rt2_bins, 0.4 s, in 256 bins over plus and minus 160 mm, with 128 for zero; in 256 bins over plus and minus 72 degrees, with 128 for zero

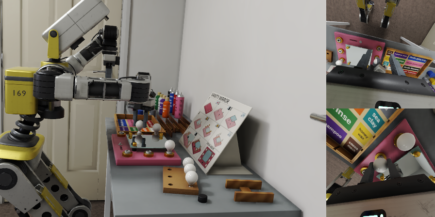R 404 98 85, 0 0 -100, 87 -50 0, 36. L 250 89 272, 0 1 -100, -1 100 1, 52. Base. Camera 205 -1303 430, 21 96 -18, 98 -19 8

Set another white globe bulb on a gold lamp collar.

0 128 128 125 128 128 128 177 128 128 128 128 128 128 135 128 128 128
